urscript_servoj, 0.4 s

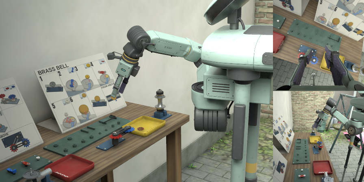R joints 77 106 -51 128 -78 97 48, 620 -59 214, 47 -8 -88, 11 -98 14, 40. Torso joints 619. Camera -90 1233 675, 41 -86 -30, -91 -42 -4
servoj([1.3520, 1.8565, -0.8877, 2.2320, -1.3674, 1.7001, 0.8457])
rq_move(169)
set_torso([0.619])

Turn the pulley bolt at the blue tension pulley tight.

servoj([1.3498, 1.8472, -0.8536, 2.2381, -1.4230, 1.6957, 0.6072])
